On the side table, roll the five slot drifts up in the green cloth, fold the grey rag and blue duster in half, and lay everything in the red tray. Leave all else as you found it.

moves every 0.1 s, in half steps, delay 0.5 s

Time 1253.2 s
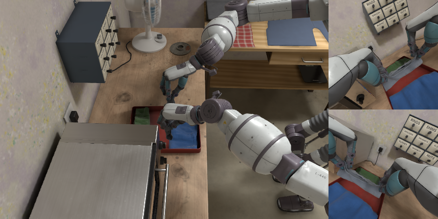C548 R494721474471594482405470493000t522546654i533562655m507560654e583695591 L493721435474594520592531476000t522452654i533437655m506439654e609678330

R469518506502502501500 L469518506e477504517
R467520506 L467520506
R469522506501500498500e496498493 L470522504498502499500
R474528505e497502495 L476528504
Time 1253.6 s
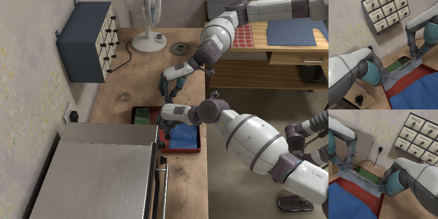C548 R491722474471594482405470493000t522546654i533562655m507560654e583696590 L490723436474594520592531476000t522452654i533437655m506439654e607680331

R478530504e502508494 L481530503
R487536503e504516495 L487536501
R491534502499500502500e505516497 L493534502
R502540501e509522498 L504540501
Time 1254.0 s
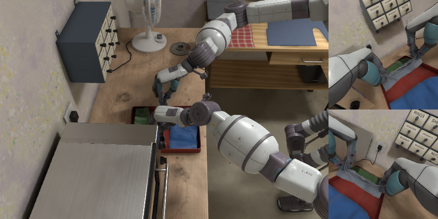C548 R485727475472594483405471493000t522546654i533562655m507560654e582696588 L484727437475595520592529476000t522452654i533437655m506439654e602681335

R509536498501500504500e512524501 L511534499501500504500
R517534498500500506500e515526504 L517532498502500507500
R525534499498500506500e518528509 L524532496
R527528499498500506500e520526512 L528526497502500507500
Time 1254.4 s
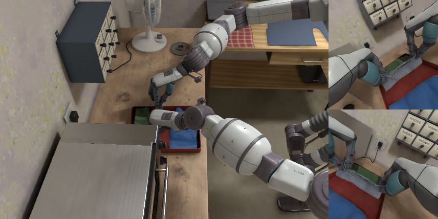C548 R481734476472595482405471493000t522546654i533562655m507560654e582699587 L481735438475595519592529475000t522452654i533437655m506439654e600684337

R532524498500500506500e518524509 L530524498502500507500
R530520498500500506500e516522509 L527520499500500506500
R526514497498500506500e514518508 L523512498501500504500
R519514499499500504500 L519512499501500502500
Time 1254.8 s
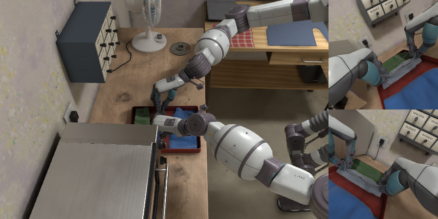C548 R484741476469593482406468493000t522546654i533562655m507560654e585704588 L484741437472594520591532476000t522452654i533437655m506439654e603687336

R513506499 L513508499
R506504500
hold
R500502500
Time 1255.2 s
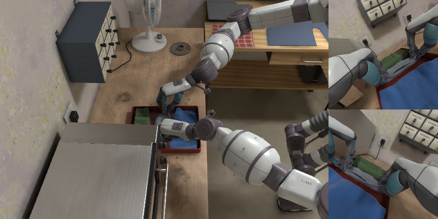C548 R490745476465592482407463493000t522546654i533562655m507560654e589709590 L489746437468592521590536476000t522452654i533437655m506439654e609690333

hold
hold
hold
R496502501499500502500 L498502499499500502500
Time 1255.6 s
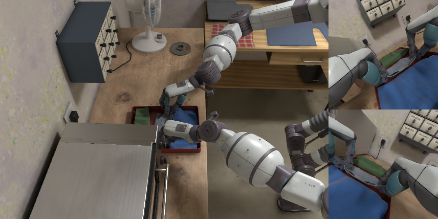C548 R491746475464592482408462493000t522546654i533562655m507560654e590710591 L491747437468592522590537476000t522452654i533437655m506439654e610691333

R494504500 L494504500501500504500
R492506500501500502500 L492506500501500504500
R492504500501500504500 L492506500501498504500
R492504500499500504500 L492506500
R494504500 L492504500499500504500
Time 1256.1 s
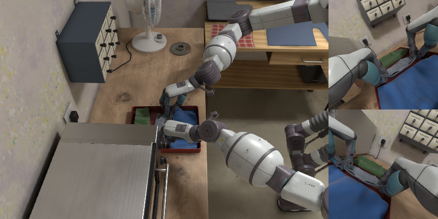C548 R491746475464591482408462493000t522546654i533562655m507560654e590710591 L491747437467592522590537476000t522452654i533437655m506439654e610691333

R496502501499500502500
hold
L500500500
hold
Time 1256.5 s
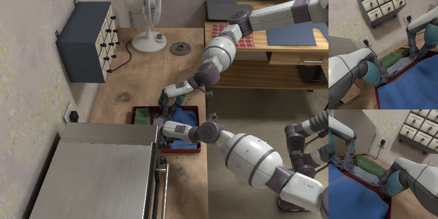C548 R489748476462591482409460493000t522546654i533562655m507560654e590711590 L489748437465591522589540477000t522452654i533437655m506439654e610693334

Rt502524491i496485493 Lt502476491i496516493m500506497
R501500498t501514495i497494497m499503499 L500502500502500501500t501487495i497507497m499497499
Rt500494498i497513500m499514500 L499502502502500499500t500507498i497488500m499486500
Rt499479500i499520500m499527501 L498502499t499522500i498475500m500473501
Rt500475501i498524500m500523501 Lt501525501i499474500m500477501
R500498500t500482501i499519500m500517500 L500498500i498481499m500483500
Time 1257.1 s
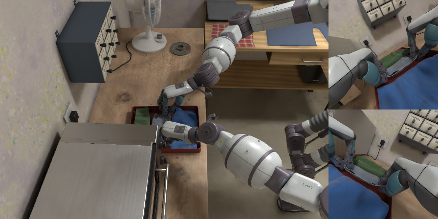C548 R489748476461590482409459493000t522546654i533562655m507560654e590711590 L488748437464591522588541477000t522452654i533437655m506439654e610694334

R502496499t500493500 L502496501t500506500
R502494499t500499500i500503500 L504494501i499498500m500497500
R504494499 L504494501
R506492500 L506492502
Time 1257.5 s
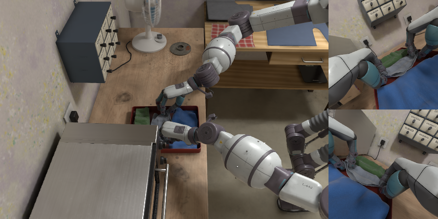C548 R489748475461590482409459493022t521536653i531578655m505580655e590711590 L488748437464591522588541477024t521464653i531421655m506420655e610694334

R509490498 L508490500
R511488497 L513488499
R515488498 L516488500
R517490498e500492506 L516490500
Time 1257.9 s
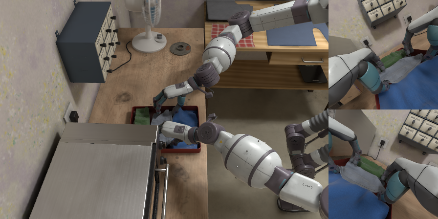C548 R489747475461590482409459493046t521524653i530591655m506591654e590711590 L489747437464591522588541477047t521475653i530408655m505409654e610694334

R517490498 L516490500
R515490498 L516490500
R515492498 L516492500
R513486499 L515488500
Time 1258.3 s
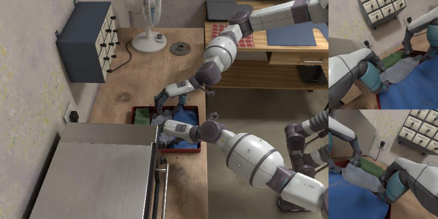C548 R491745475461590482409459493046t521525653i530591655m506591654e591711590 L491745437464591522588541477046t521475653i530409655m505409654e611692332

R511482499 L512482501
R511474499 L510472501
R509466498 L510464501
R509456498e490478506 L509458498
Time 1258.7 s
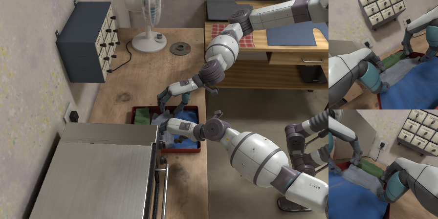C548 R495743474461590482409459493046t521525653i530591655m506591654e591710591 L494743437464591522588541477046t521475653i530409655m505409654e613691331

R509454496e488474505 L508456500
R509454498e488476505 L508454500
R506458500e491480504 L506458500e500474492
R504468499 L504466499
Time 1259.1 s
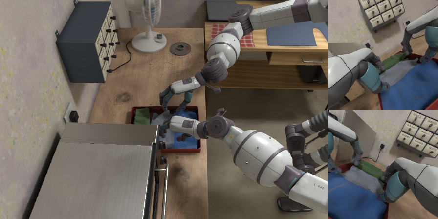C548 R497738474461590482409459493046t521525653i530591655m506591654e590709592 L497738437464591523588541477046t521475653i530409655m505409654e615689329

R502476501 L504476501
R502490499 L502492501
R500496500
hold
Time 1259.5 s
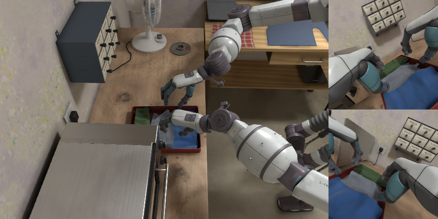C548 R499729474461590482409459493046t521525653i530591655m506591654e588704593 L499729437464591522588541477046t521475653i530409655m505409654e615684327

hold
R500500508501500498500
R502500517501500496500
R503500526503498497500
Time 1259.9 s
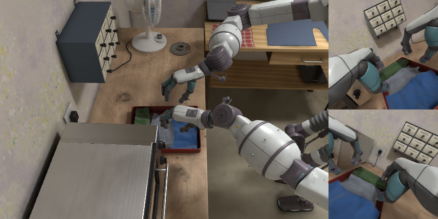C548 R500724474461590482409459493046t521525653i530591655m506591654e588703593 L499725437464591522588541477046t521475653i530409655m505409654e615682327

R505502535505498495500
R504500545506498493500e511476534
R505500549506498491500e511470536
R505500549506500491500
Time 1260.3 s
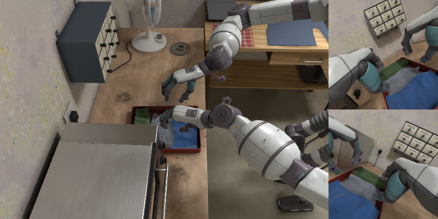C548 R500725475462591482408460493046t521525653i530591655m506591654e588702594 L499725437464591522588541477046t521475653i530409655m505409654e615682327

R505502541506500493500
R504500530505498495500
R503500519504498495500
R501500511
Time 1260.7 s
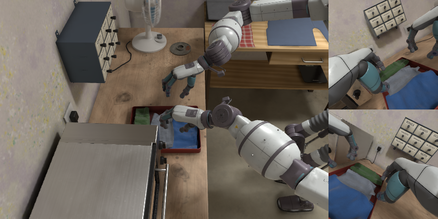C548 R501725484466593485407465490046t521525653i530591655m506591654e591698601 L499725437464591523588541477046t521475653i530409655m505409654e615683327

hold
hold
hold
Rt500499500i500502500m500499500
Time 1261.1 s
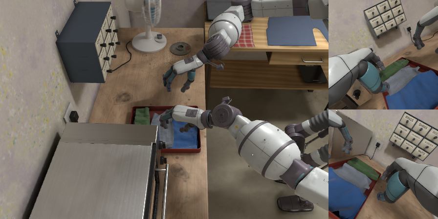C548 R503725491470595488406469488046t521525653i530591655m506591654e593695606 L499725437464591522588541477046t521475653i530409655m505409654e615683327

Rt500491501i498512501m500490496
Rt500477501i495522501m501474475
Rt500472500i493531499m502466452
Rt501472498i494526497m503477448
Rt500482497
Rm501499487
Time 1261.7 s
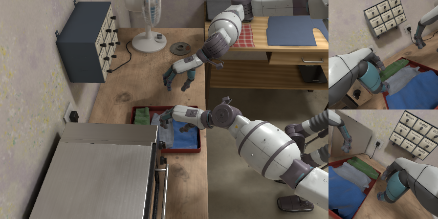C548 R503725491471595489406470488047t521524654i530592655m506590654e593695606 L499725437464591522588541477046t521475653i530409655m505409654e615683327

Rm500499496
hold
Rm500500499
hold
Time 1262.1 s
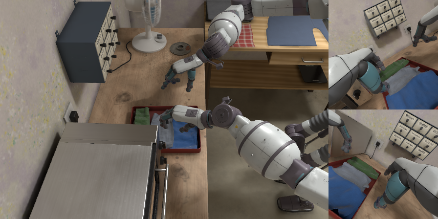C548 R503725491471595489406469488078t522492653i523626654m508555601e593695606 L499725437464591522588541477046t521475653i530409655m505409654e615683327

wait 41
R495502496502502499500t500505501i499495501 L509498496
R491504494503504497500t500508502i499490502 L521496493498500499500t500503500i500497500m500497500
R490506491502504494500t501511501i500488501 L525496490499498498500t500507500i500493500m500493500
R489506493502504494500t500511500i500488500 L525496490499498498500t500510500i500490500m500490500
R489506495501504496500t500511500i500489500 L523496490t500511500i500489500m500489500
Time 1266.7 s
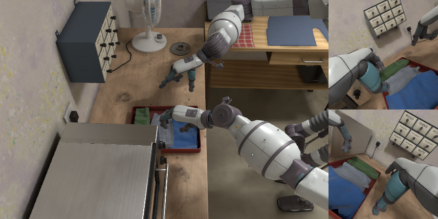C548 R503725491471595489406469488085t521486652i522629653m509554593e593695606 L499725437464591522588541477046t521475653i530409655m505409654e615683327

R489506493501504496500t500510500i500490500 L525496492499500498500t500511500i500489500m500489500
R489506493502504494500t500510500i500490500 L523496490499498498500t500511500i500489500m500489500
R489504493504504495500t500511500i500489500 L523496492t500511500i500489500m500489500
R491506494504504495500t500510500i500489500e486490484 L525496492499500498500t500512500i500490500m500489500
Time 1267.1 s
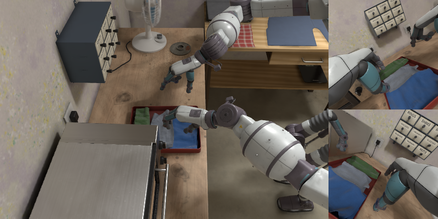C548 R501726490474596491404473490065t522499654i522615654m509554593e590695603 L504724435465591521589540478059t521481654i530402655m505402655e618681325

R491506494502504494500t500510500i501489500 L525496490499500498500t500512500i500490500m500489500
R489504493501504496500t500509500i501489500 L525496490499498498500t500511499i500492500m500489500
R489506493501504496500t500509500i501489500 L525498492t501510499i500494500m500490500
R489506493504504495500t500509500i501489501 L523496492499498498500t501507499i500493499m500492500
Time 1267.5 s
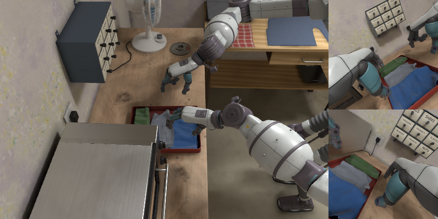C548 R499728489477597493403476493046t521511653i521602654m509554593e588695599 L509724433465592520590539478087t521495654i530388655m505388655e622679323

R489506493504504495500t500510500i501491501 L523496490i500494499
R489506493501504496500t500511500i500496500 L523496490499500498500
R489506493501504496500t500501499i500496499 L525498492499500498500
R490506491501504496500t500507498i501490497m500500498 L525496492498498499500
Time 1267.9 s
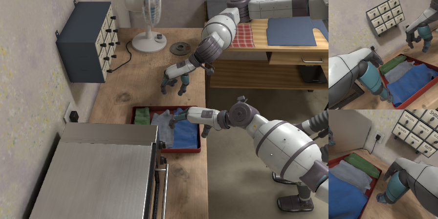C548 R497729487480598494402480495028t521523653i522588655m509554593e585694596 L514723431467592519590537478115t521510653i530376655m505374655e626676321

R490510491501502496500t500502500i500499500m500500499 L523496492498498499500
R492512490501502496500 L523496490499498498500
R492512490501504496500t500502501m500500501 L523498492
R491512489501504496500t501505499i501495499m500500499 L516498496499500498500
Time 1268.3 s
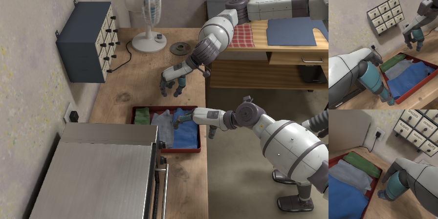C548 R495730486484599496401484498013t521533653i523579655m509554593e583694592 L519722429468593518591536479119t522513652i530372654m505370655e629674319

R490512491502502494500t500502500i500501500m500500501
R490512491502502494500
R490510491501504496500
R490510491501504496500
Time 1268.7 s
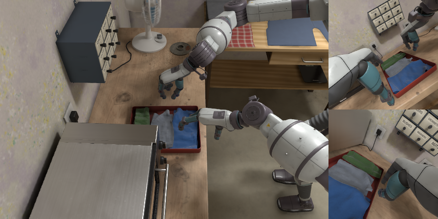C548 R493732484487599497401487500010t521536653i523578655m509554592e581694588 L524721427468593517592535480119t522513652i530372654m505370655e633672317

R492510490
R492510490501502496500e490496485
R490512491501504496500e490496483
R490512491501504496500e493498481
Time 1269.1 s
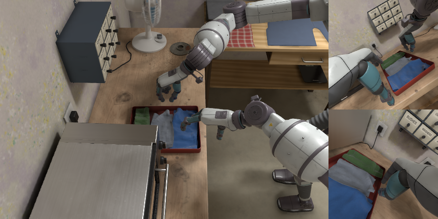C548 R491735482491600498400491502008t522538653i524578655m509554593e579695584 L525721427469594516592534479119t522514652i530372654m505370655e633671317

R490510491501502496500
R491512489501502496500
R490512491501504496500
R491510489501504496500
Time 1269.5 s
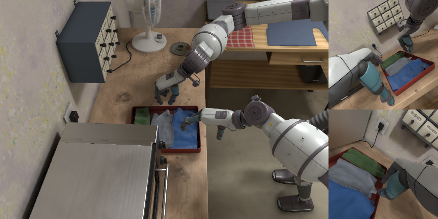C548 R489737480494600499400494504008t522538653i523578655m509554593e577695581 L525721427469594516592534479119t522514652i530372654m505370655e633671317

R491510489501502496500
R492510492501502496500
R491510494501502496500
R495506495501502498500
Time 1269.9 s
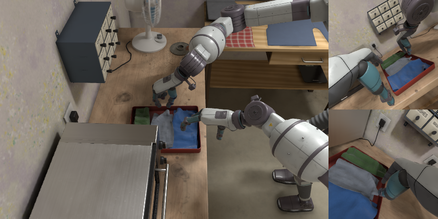C548 R487740478497600500400497506008t522538653i523578655m509554593e576695576 L525721427469594516592534479119t522514652i530372654m505370655e633671317

hold
hold
hold
hold
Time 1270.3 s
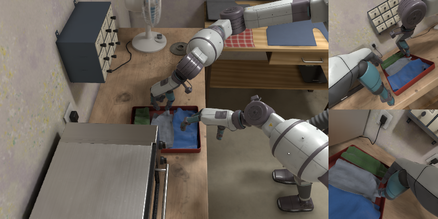C548 R485742476500600500400500508008t522538653i523578655m509554593e574695572 L525721427469594516592534479119t522514652i530372654m505370655e633671317

hold
hold
hold
hold
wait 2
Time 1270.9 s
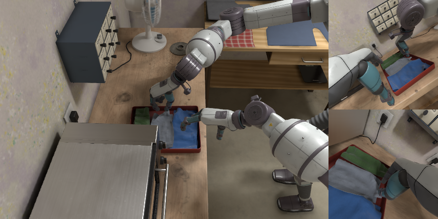C548 R485742476500600501400500508008t522538653i523578655m509554593e574695572 L525721427469594516592534479119t522514652i530372654m505370655e633671317

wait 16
R500502500
R498506499
R498510499499500502500
R498512499
R498512499
R499512498499500502500
R501512498
R500512500499500502500
R498510499
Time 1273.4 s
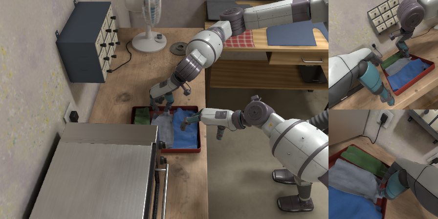C548 R485744476499600500400499508008t522538653i523578655m509555593e575696572 L525721427469594516592534479119t522514652i530372654m505370655e633671317

R498512499499500502500
R498510499
R500510500
R500508500
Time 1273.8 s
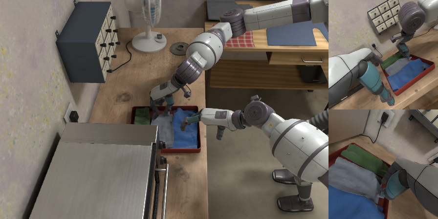C548 R485746476498600500400498508008t522538653i523578655m509554593e575698572 L525721427469594516592534479119t522514652i530372654m505370655e633671317

R500508500e499498502
R500506500
R500506500
R500508500
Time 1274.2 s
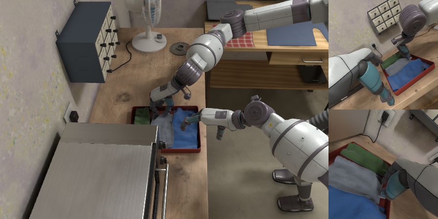C548 R484748475497600500400497508008t522538653i523578655m509554593e576699571 L525721427469594516592534479119t522514652i530372654m505370655e633671317

R500508500
R500508500
R500500500
hold
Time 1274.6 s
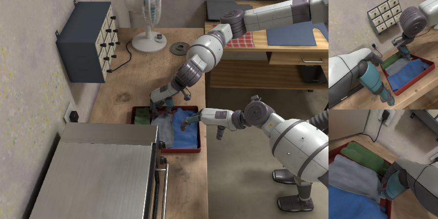C548 R484750475497600500400497508008t522538653i523578655m509554593e576699571 L525721427469594516592534479119t522514652i530372654m505370655e633671317

hold
hold
hold
hold
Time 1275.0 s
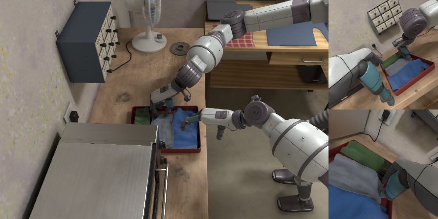C548 R484751475497600500400497508008t521538653i523578655m509554593e576700571 L525721427469594516592534479119t522514652i530372654m505370655e633671317

hold
hold
hold
Rt500499500
R500502500
hold
R500504500
hold
hold
hold
hold
R500504500
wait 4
Rt500499501
hold
hold
hold
Rt500498500
hold
hold
hold
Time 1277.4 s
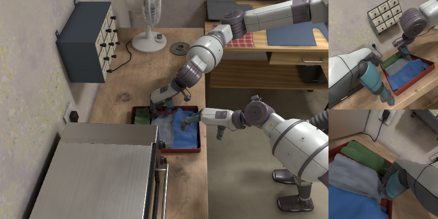C548 R484751475497600500400497508008t521538653i523578655m509554593e576700571 L525721427469594516592534479119t522514652i530372654m505370655e633671317

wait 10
Rt500498500
R500504500501500498500
hold
R498504499499500496500
R498504501499500496500
R500500500500500500500
Rt500499501
hold
Rt500501500
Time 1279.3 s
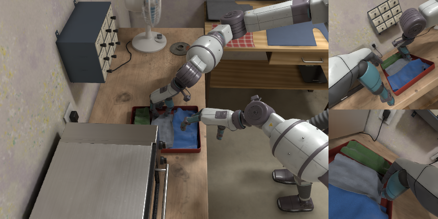C548 R484751475498600500400498508008t521538653i523578655m509554593e576700571 L525721427469594516592534479119t522514652i530372654m505370655e633671317

hold
hold
R500502500
hold
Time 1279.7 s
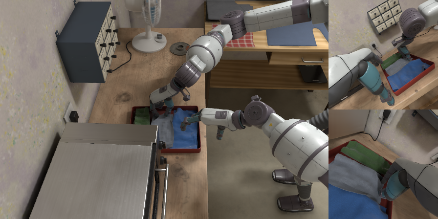C548 R484751475499600500400499508009t521537653i523578655m509554593e576700571 L525721427469594516592534479119t522514652i530372654m505370655e633671317

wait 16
Ri499500501
hold
hold
hold
R500504500501500498500
Ri499501499
hold
R500506500i500501499
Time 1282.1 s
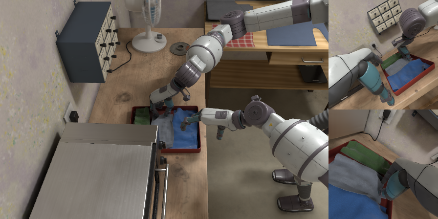C548 R484751475499600500400499508008t521538653i523578656m509554593e576700571 L525721427469594516592534479119t522514652i530372654m505370655e633671317

hold
hold
hold
Rt500503500i500499500m500500499
Rt501507499i501494499m500500497
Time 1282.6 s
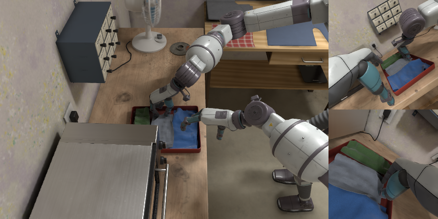C548 R484751475500600500400500508008t521538653i523579655m509555593e575700570 L525721427469594516592534479119t522514652i530372654m505370655e633671317

Rt501511497i501490497m500499496
Ri501492498m500500496
Rt500503499i500498500m500500496
Rt500498501i500503501m500500496
Rt499496501i499504501m500500496
Ri499504501m500500497
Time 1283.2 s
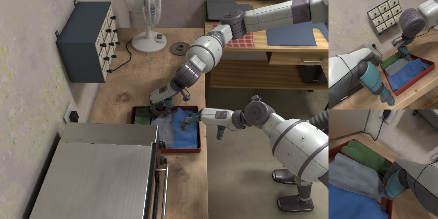C548 R484751475500600500400500508000t522544652i524573653m509554591e575700570 L525721427469594516592534479119t522514652i530372654m505370655e633671317

Rt500497501i499503501m500500499
Rt500497501i499503501m500500502
Rm500500503
Rm500500503
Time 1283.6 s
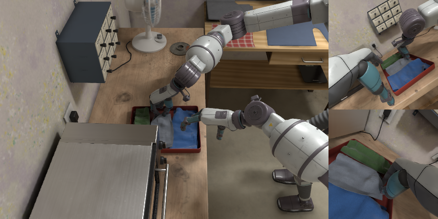C548 R484751475500600500400500508000t522546651i525572653m509554585e575700570 L525721427469594516592534479119t522514652i530372654m505370655e633671317

Rt500498501i499502501m500500503
Rm500500503
hold
Ri500501500
